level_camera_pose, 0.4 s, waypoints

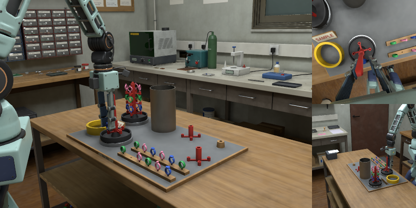R -182 337 1034, 1 100 -2, 66 -2 -75, 35. Base. Camera 429, -1 26 97, 100 3 0
R454584508501600498566498425035 B500500500

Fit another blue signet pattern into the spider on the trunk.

R454583508
